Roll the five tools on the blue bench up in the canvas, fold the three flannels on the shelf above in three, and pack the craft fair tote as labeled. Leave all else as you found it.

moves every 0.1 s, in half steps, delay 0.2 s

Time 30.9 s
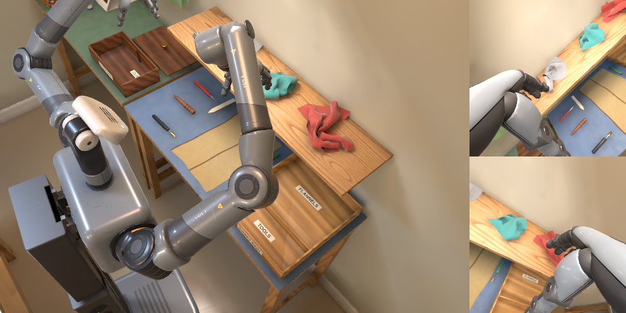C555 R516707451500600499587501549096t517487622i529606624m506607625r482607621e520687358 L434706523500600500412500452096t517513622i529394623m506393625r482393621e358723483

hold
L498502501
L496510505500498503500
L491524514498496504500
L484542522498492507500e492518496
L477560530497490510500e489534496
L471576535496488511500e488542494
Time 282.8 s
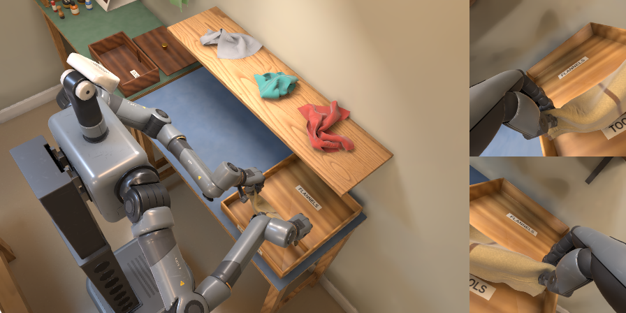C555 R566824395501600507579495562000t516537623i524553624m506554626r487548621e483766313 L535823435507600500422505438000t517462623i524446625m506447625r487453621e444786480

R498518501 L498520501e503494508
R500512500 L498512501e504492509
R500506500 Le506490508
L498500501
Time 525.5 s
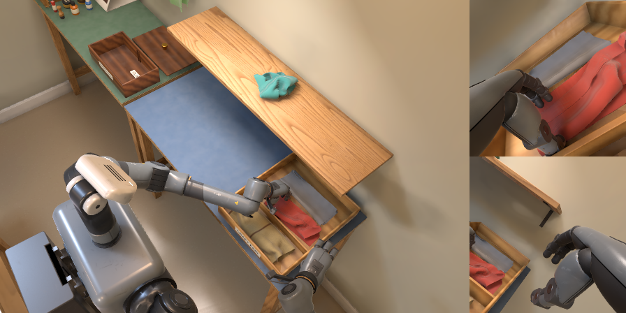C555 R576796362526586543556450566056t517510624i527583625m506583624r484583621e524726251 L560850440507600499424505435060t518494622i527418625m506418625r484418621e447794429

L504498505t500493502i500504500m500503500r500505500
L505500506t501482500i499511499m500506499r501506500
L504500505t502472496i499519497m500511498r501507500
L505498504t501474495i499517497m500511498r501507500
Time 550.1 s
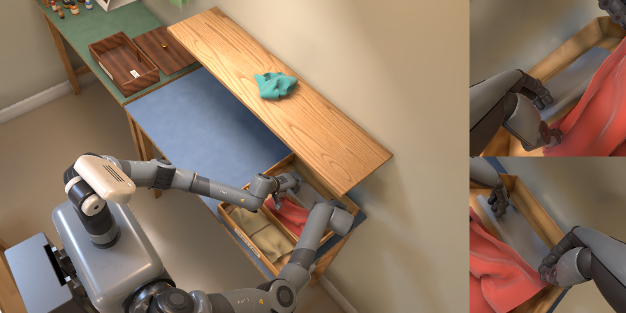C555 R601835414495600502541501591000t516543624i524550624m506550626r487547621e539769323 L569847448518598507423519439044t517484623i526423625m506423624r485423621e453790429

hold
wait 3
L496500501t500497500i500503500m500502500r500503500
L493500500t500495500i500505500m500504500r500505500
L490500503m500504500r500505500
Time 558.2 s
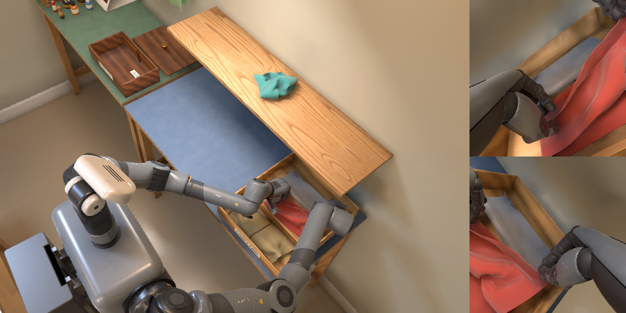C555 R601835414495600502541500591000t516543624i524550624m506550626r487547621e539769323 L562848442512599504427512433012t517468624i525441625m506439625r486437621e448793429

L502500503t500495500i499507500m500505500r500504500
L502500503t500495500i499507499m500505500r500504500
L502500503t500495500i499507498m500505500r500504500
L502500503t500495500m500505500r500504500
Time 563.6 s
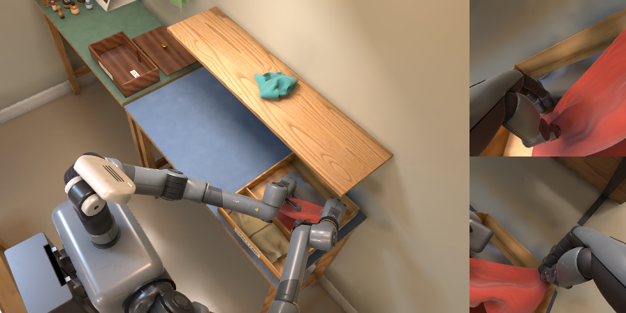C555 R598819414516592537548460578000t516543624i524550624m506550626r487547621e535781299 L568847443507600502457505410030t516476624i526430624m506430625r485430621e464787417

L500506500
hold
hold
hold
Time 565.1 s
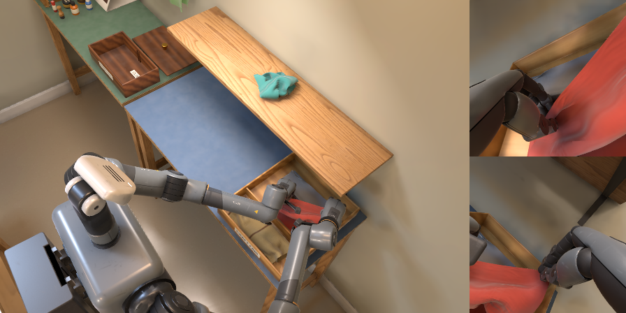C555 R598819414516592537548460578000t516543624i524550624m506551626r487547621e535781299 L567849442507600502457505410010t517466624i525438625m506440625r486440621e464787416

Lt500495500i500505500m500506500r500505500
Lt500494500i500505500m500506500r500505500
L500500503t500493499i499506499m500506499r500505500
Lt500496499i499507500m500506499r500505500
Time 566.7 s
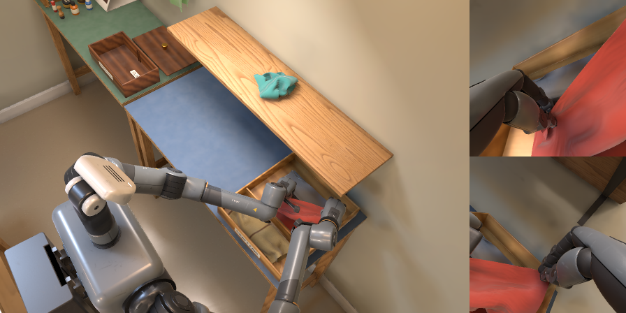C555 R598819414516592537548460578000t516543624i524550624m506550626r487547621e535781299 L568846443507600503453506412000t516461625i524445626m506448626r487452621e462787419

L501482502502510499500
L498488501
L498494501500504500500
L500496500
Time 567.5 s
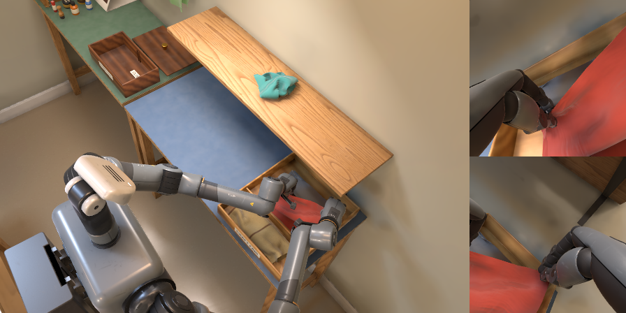C555 R598819414516592537548460578000t516543624i524550624m506551626r487547621e535781299 L567841443508600503445507417000t516461625i524445626m506448626r487452621e459788423

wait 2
R496500495500502500500 L496496498503506498500
R493502490500506500500 L492490496504510495500
R489502486497508500500 L485482494507514492500
R487502482497510500500 L484476489510520490500
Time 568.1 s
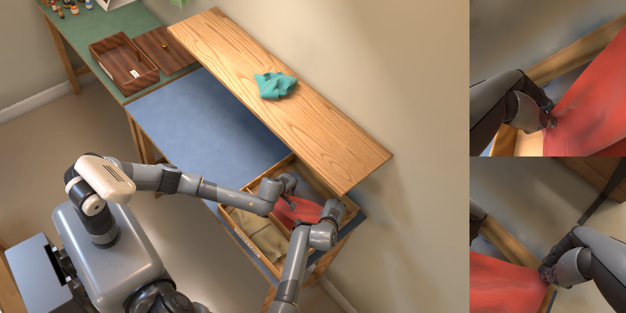C555 R598819413516592537549460578000t516543624i524550624m506551626r487547621e535781299 L567841443509599504443509418000t516461625i524445626m506448626r487452621e458789424

R487502482497512500500 L482478489510522490500
R485504481497512500500 L482478489509520488500
R485504481497512500500 L482476486509520488500t505463482
R486504478498512501500 L479478486510520490500
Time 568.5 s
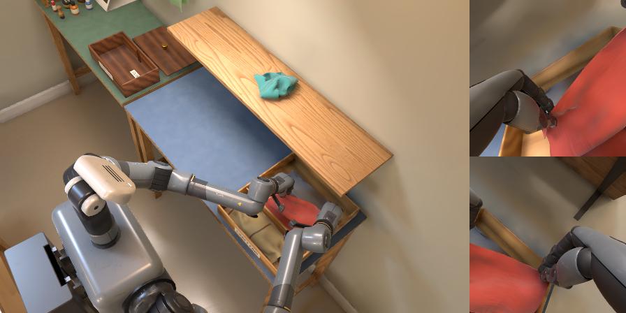C555 R595820409519592533556462574000t516543624i524550624m506551626r487547621e530787296 L564835441519598509432520429000t516461625i524445626m506448626r487452621e448793430

R484504479498508501500 L479480486508514491500
R481506479498506501500 L478484484506508491500
R480510477e486506475 L480486480504504492500
R480512477e488504474 L478490481505502494500
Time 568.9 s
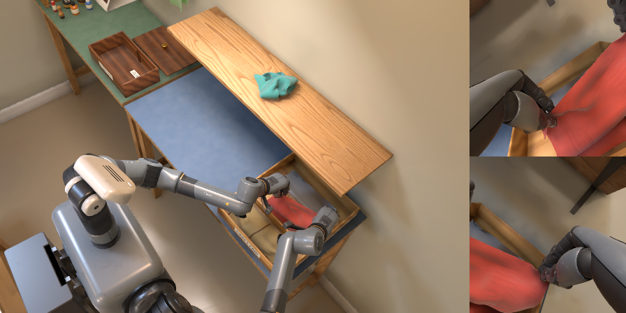C555 R591821404521593531561463570000t516543624i524550624m506551626r487547621e526790292 L559831438527595513427529439000t516461625i524445626m506448627r487452621e440796433

R480510477e488506474 L481492482505500494500
R481510479e486508475 L481492482504500495500
R484508482e487506480 L481492485504500495500
R486508485e490504483 L483494488
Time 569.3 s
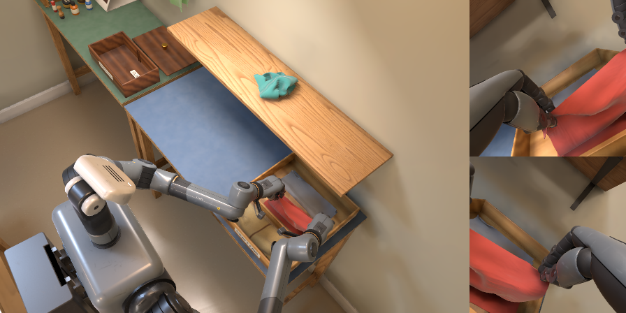C555 R588823400521593531561463570000t516543624i524550624m506551626r487547621e524791288 L556829434531594516428534440000t516461625i524445626m506448627r487452621e436797433

R490504490e493502488 L490498493503500498500
R496502495e496500495 L496498495
R499500498e499500498
Re499500498
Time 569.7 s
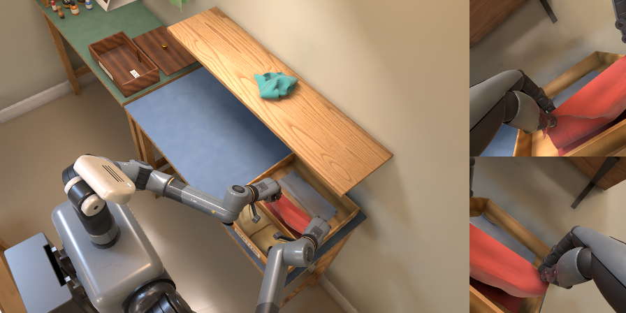C555 R585824397521593531561463570000t516543624i524550624m506551626r487547621e522792285 L553828432533593518428537441000t516461625i524445626m506448626r487452621e432799433

L500500500
hold
L500498500
R505492504502500496500 L505492504502500496500
R512484509507502492500 L512484509507498492500
R518474517513504490500 L516476515509498488500
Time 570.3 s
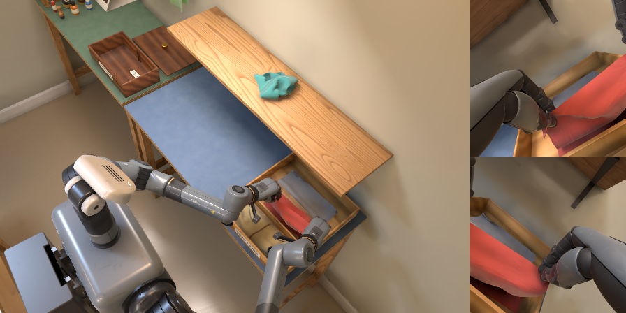C555 R585825397521593530561463570000t516543624i524550624m506551626r487547621e522792284 L553828432533593518428537441000t516461625i524445626m506448626r487452621e432798433

R523470520514504489500 L522468519511500484500e510490510
R525464523516504485500 L527464525512498483500e512488513
R528460527518504484500 L529464525514498482500
R529464525518504484500 L528466524515498481500
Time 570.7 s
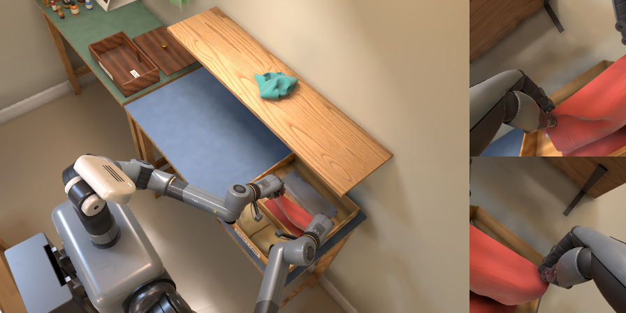C555 R589819400528589537560454566000t516544624i524550624m506551626r487547621e520794287 L557823435541588524432547443000t516461625i524445626m506448626r487452621e434797434

R528468524518502484500 L527468522515500481500
R527474525518502484500 L528472524514500482500
R527476525518502484500 L528476524514498482500
R528478527518500484500 L528480524515498481500
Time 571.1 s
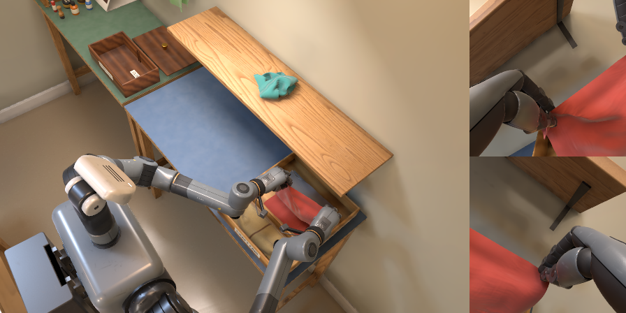C555 R596810407540578548554438556000t516544624i524550624m506551627r487547621e516800297 L564814442553578534441563449000t516461625i524445626m506448626r487452621e438795435

R528480524518500484500 L525480523515498481500
R523484520515502486500 L521484521512500483500
R514490515510502490500 L516488515508500487500
R500498503 L501498502502500496500
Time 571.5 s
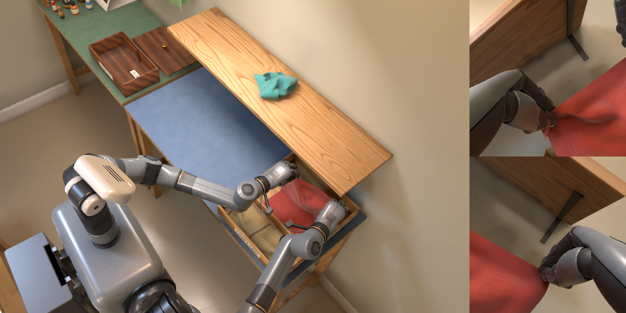C555 R602806412547567557547426548000t516544624i524550624m506551627r487547621e512802306 L570810446561567542450574455000t516461625i524445626m506448627r487452621e441794435

R489508488497500502500 L488506487498500504500
R480514477490500507500 L477514480494500509500
R475516474490500510500 L473518475491500512500e480510500
R472520473488500511500 L472520476490502513500
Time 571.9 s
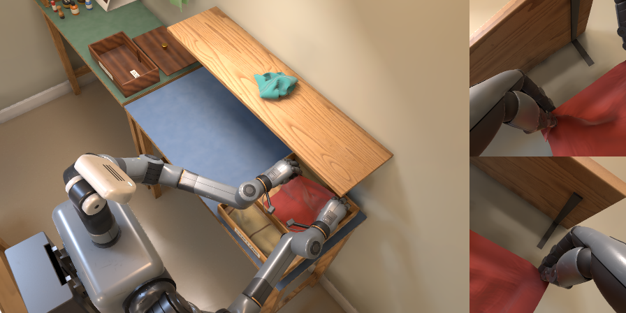C555 R602806412549565558546424547000t516544624i524550624m506551627r487547621e510804307 L570809447563564544452576456000t516461625i524445626m506448627r487452621e440794435

R472522476487498512500 L473520478490502513500
R473520478487498512500 L473520478490500513500
R472520476488500511500e517482452 L473520475488500514500
R473520475488500511500e516482458 L473520475488500514500
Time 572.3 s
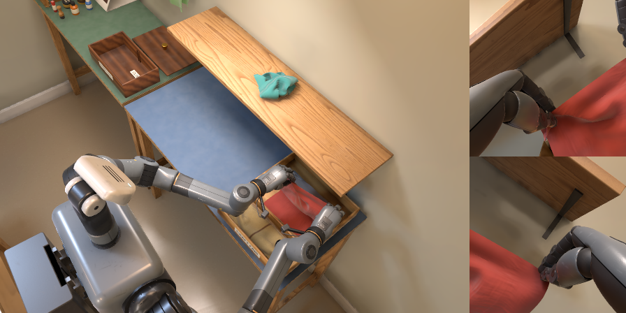C555 R597810407544573553551431552000t516544624i524550624m506551627r487547621e512803299 L565813442558572538446569452000t516461625i524445626m506448627r487452621e437796435

R476518478486498511500e516482465 L476518478491502514500
R480518483486498511500e520480470 L481518482491502514500
R484516485487500512500e521478474 L484516485488500514500
R485516486485500514500e523478477 L484516485486500515500
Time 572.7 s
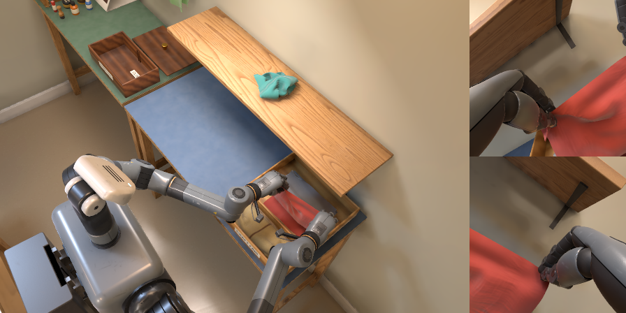C555 R591815402538581546556441558000t515544623i524550624m506551627r487547621e515799290 L559818437550580532439559447000t516461625i524445626m506447627r487452621e433798433

R486514485485498514500e524476482 L485516484488502517500
R488512487487498512500 L488514487491502514500
R488510491490500510500 L491510492493500510500
R494506495494500505500 L494506495495500506500
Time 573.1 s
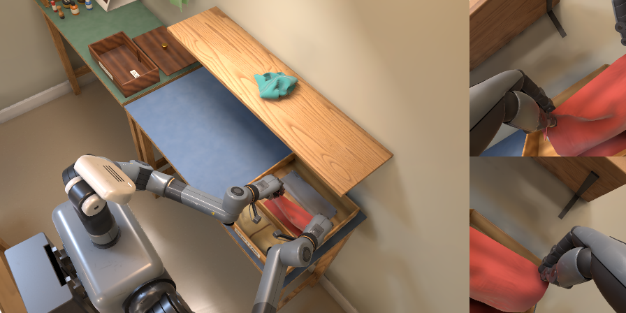C555 R587819398529588537560453564000t515544623i524550624m506551627r487547621e519795285 L555822433541588524433547443000t516461625i524445626m506447627r487452621e433799433

R496502498497500502500 L496502498
L498500501498500501500
hold
hold
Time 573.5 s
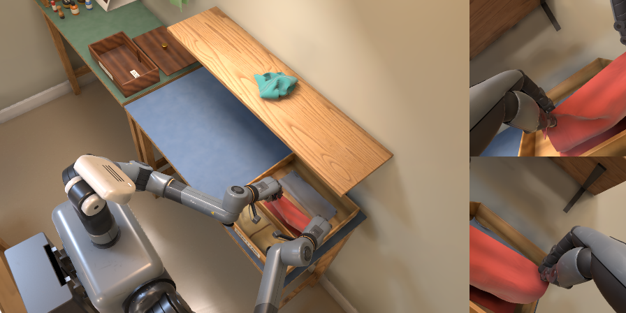C555 R585820397525591532562459567000t515544623i524550624m506551627r487547621e521793284 L553824431536591520430541442000t516461625i524445626m506447627r487452621e432799432

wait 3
R505494504502500499500 L505498504503500498500
R510488510505500496500 L512498509504500495500
R516482518508500491500 L518496517507500492500
R521480521512500489500 L523496520507500490500
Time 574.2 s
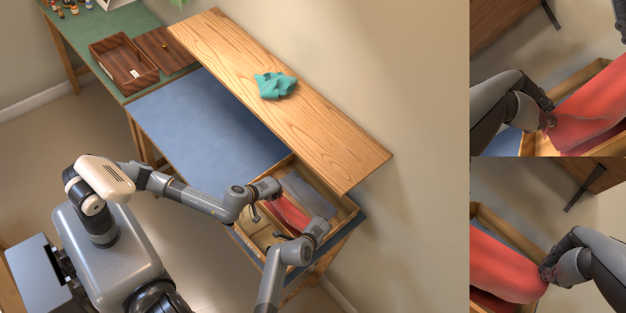C555 R586820397525591533562459567000t515544623i524550624m506551627r487547621e521793284 L554824432537591521430541442000t516461625i524445626m506447627r487452621e433799432

R525476526515500486500 L527494525509498488500
R526474528515500486500 L529494525510498487500
R528474527516502485500 L528492524510500487500e516490505
R528476527516502485500 L528490524509500486500e516488508
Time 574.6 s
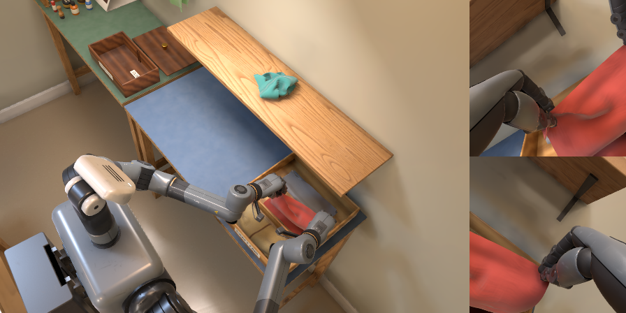C555 R591815403533585541558448562000t515544623i524550624m506551627r487547621e520796290 L560822437543586527434550444000t516461625i524445626m506447627r487452621e436798432

R526480528516500485500 L527490525509498486500
R526478528518500484500 L528488524510498487500
R528480527518502484500 L530488523510500487500
R528482527518502484500 L528488524510500487500
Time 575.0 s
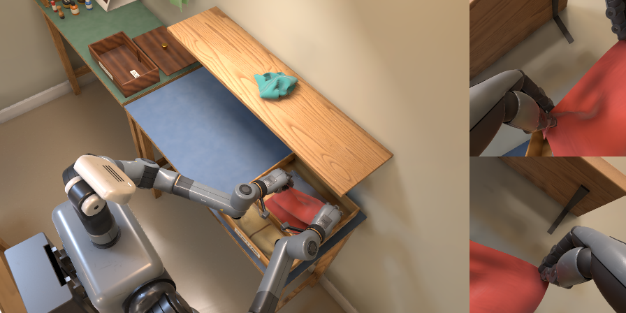C555 R597810408541577549553436556000t515544623i524550624m506551627r487547621e517799297 L565820442551580532440560447000t516461625i524445626m506447627r487452621e439796433

R523486523515500486500 L523492520507500490500
R515492516512500489500 L515494514506500491500
R501500502505500496500 L503502500502500496500
R487510490498500504500 L489512488498500501500
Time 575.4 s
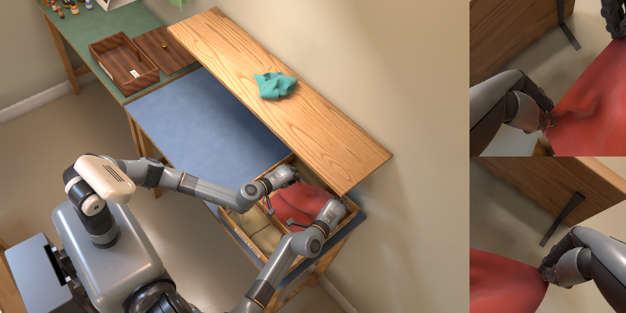C555 R603805414549565558546424547000t515544623i524550624m506551627r487547621e511803309 L571818447557573538445568451000t516461625i524445626m506447627r487452621e443794433

R479514479492500509500 L477518480495500506500
R475518474487500510500 L472520476494500509500
R472520473487500510500 L472520476494500509500
R472522476488500511500 L473522478494500509500
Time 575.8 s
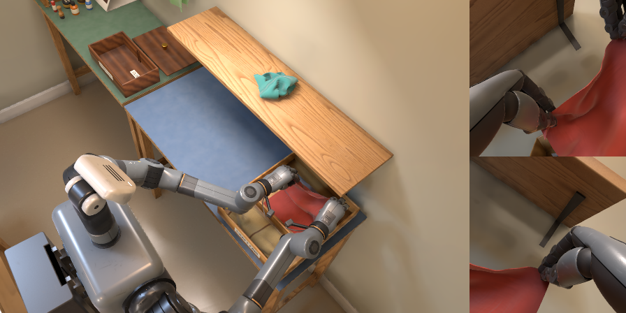C555 R601807412548567557547426548000t515544623i524550624m506551627r487547621e511803305 L569821445556574537445567450000t516461625i524445626m506447627r487452621e440796432

R472520476488500511500 L473522478492500509500e481508502
R472520476487500512500 L475520477492502509500
R473522478487498512500e523480455 L473520478493502510500
R476518478487498512500 L474520479493500510500
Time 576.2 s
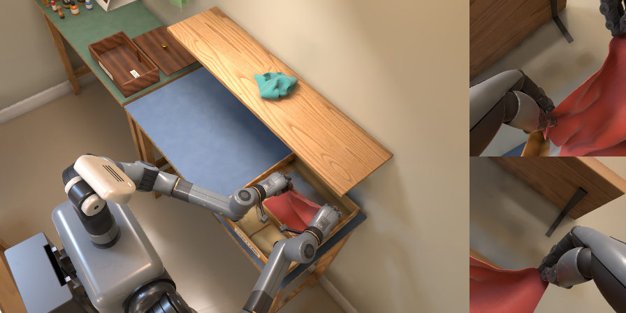C555 R594812407542575550553435554000t515544623i524550624m506551627r487547621e513802295 L563825440551579533440560447000t516461625i524445626m506447627r487452621e436798432

R480516480487500512500 L478518481491500512500
R482518483486500511500 L482516483490502513500
R485518486484498512500 L485514486489502516500
R484516489485498514500 L486516488488500517500
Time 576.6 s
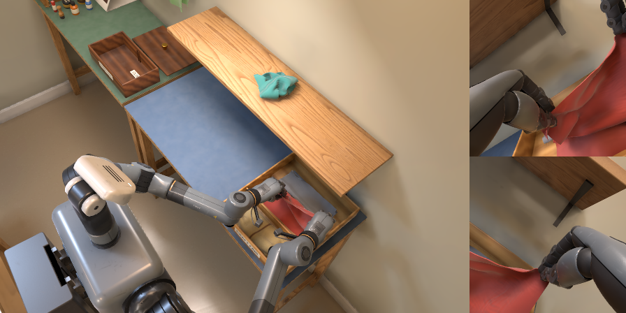C555 R589816402535583544557444560000t515544623i524550624m506551627r487547621e516798289 L558829436546584528436553445000t516461625i524445626m506447627r487452621e434800431

R487512490487500512500 L488514487488500514500
R490510490490500510500 L490510490491502512500
R492506493495500506500 L494506495
R496504498497500502500 L496502498498500504500
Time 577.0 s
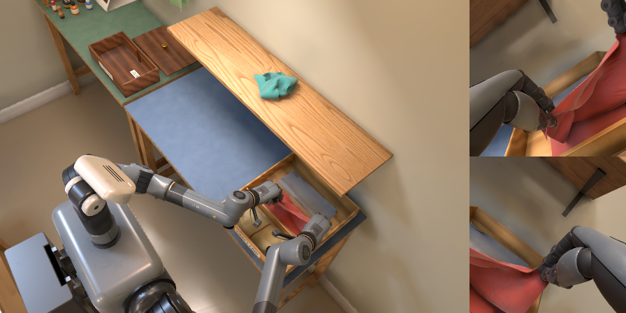C555 R586820399528590535561456565000t515544623i524550624m506551627r487547621e520794285 L555833432537591520430541441000t516461625i524445626m506447627r487452621e433800430

L497502500
hold
hold
hold
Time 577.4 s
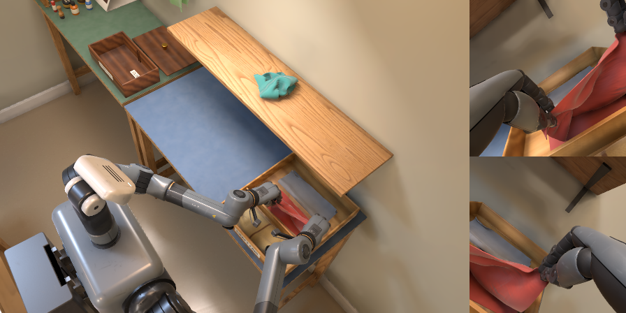C555 R585821398525591532562459567000t515544623i524550624m506551627r487547621e521793285 L554834431533593518428537441000t516461625i524445626m506447627r487452621e433800430

hold
R502500503498498501500 L502500503498498501500
R506502505498496501500 L506502508495496504500
R512504509498492501500 L511506512493494508500
R515506514500490503500 L514510515491492512500
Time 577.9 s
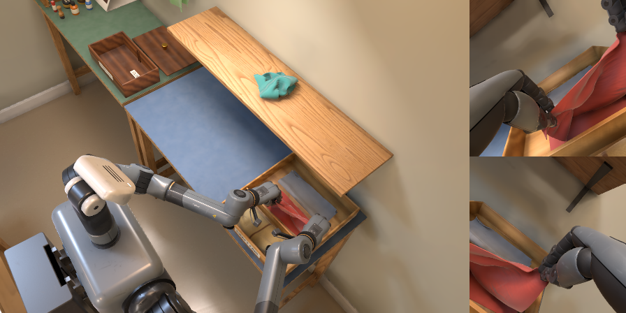C555 R585821399524592532562460568000t515544623i524550624m506551627r487547621e522793285 L554834432532593517429536440000t516461625i524445626m506447627r487452621e433800430

R518506514498490504500 L516510515490492513500
R518506514497492502500 L515510516490492513500
R516506515497494502500 L515508516490494510500
R516504515498494501500 L516510515491496512500
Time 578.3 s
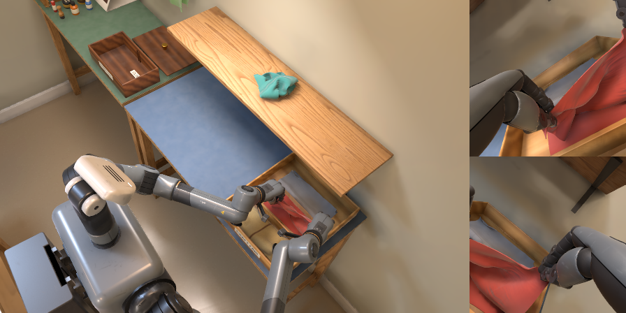C555 R589823401520593532558462572000t516544623i524550624m506551626r487547621e526789287 L557836435524596512430526434000t516461625i524445626m506447627r487452621e438799429

R518504517498496501500m500486492 L518510517490498513500e532480503
R519506515497500502500 L520510517488500511500
R519504518495500504500 L520508517488502511500
R519504518 L519508515488502511500
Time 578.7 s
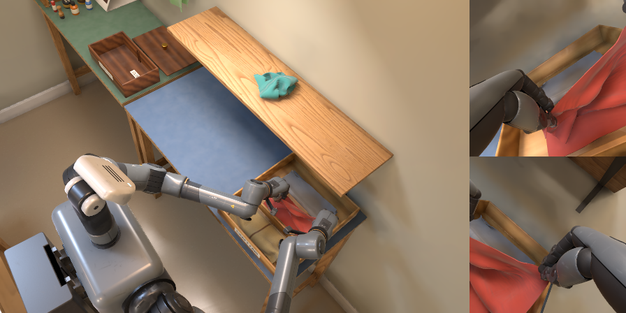C555 R593824405518593531556465575000t516545623i524551625m506551627r487547621e531785292 L561839438514599504430513430000t516461625i524445626m506448627r487452621e446795429

R518504517497500502500 L519508515491500512500
R515504516497500502500 L518510517491500512500
R516502515497500502500 L516508515490502510500
R515502514 L514506512492502509500
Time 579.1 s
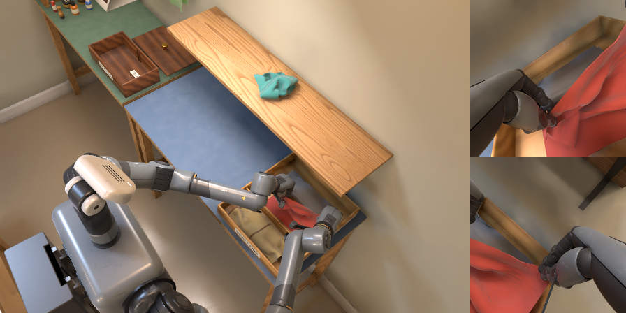C555 R597826409516595528557468576000t516545623i524551625m506551627r487547621e533783298 L565841442505600496428501430000t516461625i524445625m506448627r487452621e454790428

R509500508 L509504508494500505500
R502502503
L500500500
hold
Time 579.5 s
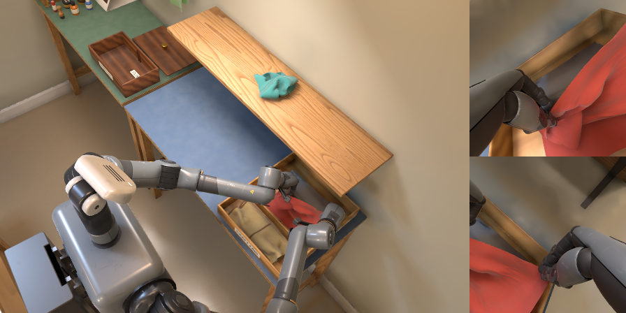C555 R599826411515595527557469576000t516545623i524551625m506551627r487547621e534782301 L567842443501600491428495431000t516461625i524445625m506448627r487452621e458788427

hold
hold
hold
hold
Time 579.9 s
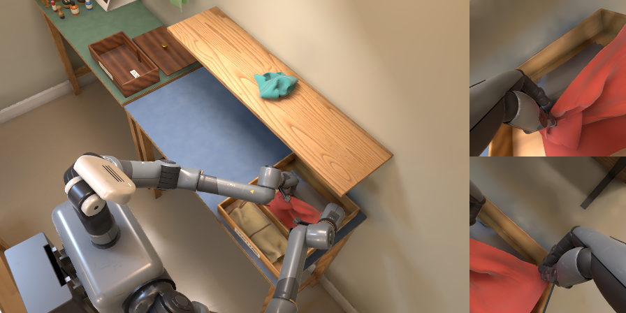C555 R599826411515595527557469576000t516545623i524551625m506551627r487547621e534782301 L567842443502600491428495431000t516461625i524445625m506448627r487452621e458787427

hold
R499494498502500499500 L499492498505502496500
R498488497505502494500 L496484498508502491500
R495482496510504490500 L493474498511502484500
R492480496513506490500 L492468499514504479500
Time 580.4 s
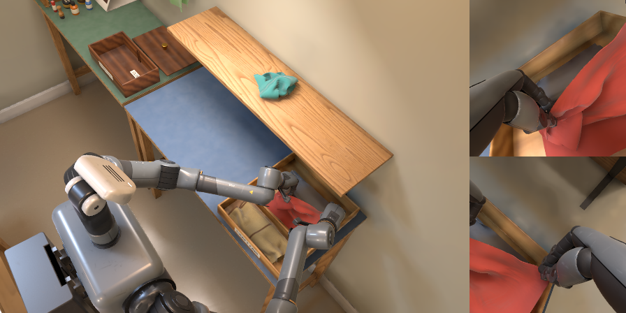C555 R599825411517594529557467575000t516545623i524551625m506551627r487547621e534783300 L567841443504600494427499431000t516461625i524445625m506448627r487452621e456789428

R492476496514506489500 L490464497517506477500
R492476496515504486500 L490464497519506475500
R492474496515504486500 L493464498519504475500e462512516
R494476495516506488500 L493464498517504477500
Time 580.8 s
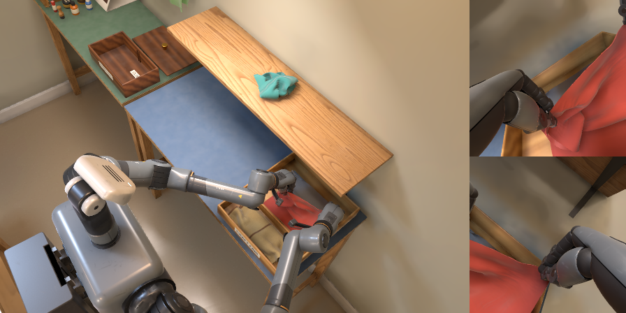C555 R598820410525590536557456570000t516545623i524551625m506551627r487547621e530787298 L566834443519598505426517434000t516461625i524445626m506448627r487452621e449792430

R492476496516506488500 L493464498517504477500
R492476496515506486500 L490466497517506477500
R492474496515506486500 L490464497519506475500
R492476496515506486500 L492466499519504475500
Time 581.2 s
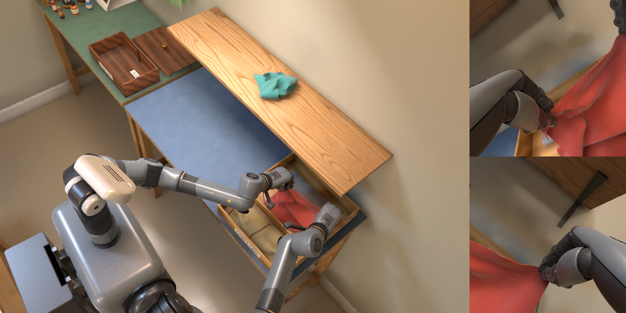C555 R597815410535582545554443562000t516545623i524551625m506551627r487547621e522795297 L565826443536592517429538440000t516461625i524445626m506448627r487452621e442795433

R492478496516506488500 L493468498517504477500
R494478495514504489500 L493468498516506478500
R494478495513504488500 L492468499516506478500
R490474493513504488500 L490464497516504478500
